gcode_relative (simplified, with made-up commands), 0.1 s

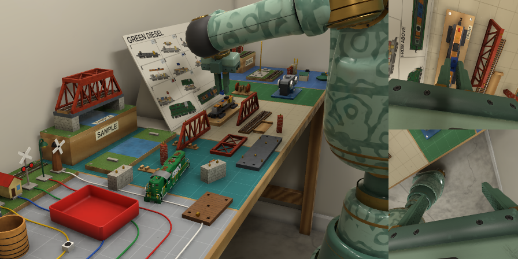R 296 -416 292, 0 0 -100, 0 -100 0, 110. L 521 -20 87, 6 -26 -96, -97 -25 0, 12. Base. Camera -243 1011 421, 61 -71 -34, -76 -65 0

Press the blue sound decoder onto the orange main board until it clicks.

T2 G91 G1 X0.6 Y0.2 Z-0.2 A-0.2 B-0.2 C-0.1 S0.0
